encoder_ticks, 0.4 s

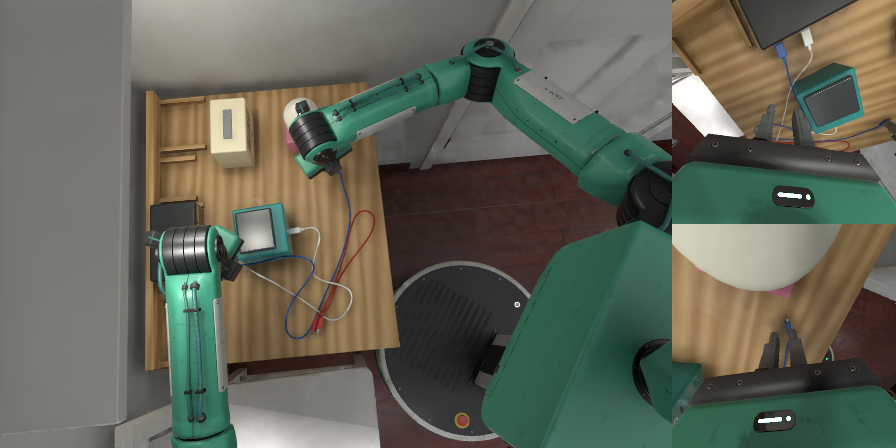R joints 65 29 -71 92 67 -106 84, 600 -159 42, -8 -16 -98, -44 -88 18, 14. L joints 82 32 -76 89 82 -98 57, 646 155 159, 0 0 -100, 2 -100 0, 25. Torso joints 561. Base. Camera 415 134 977, 11 -19 -98, -87 -50 0
2791,2379,1237,3090,2812,839,3007,14,2977,2413,1178,3061,2985,928,2693,25,561,0,0,2048

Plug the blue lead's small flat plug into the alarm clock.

2892,2300,1105,2977,2878,772,3017,14,2978,2413,1179,3062,2986,927,2694,25,560,0,0,2048
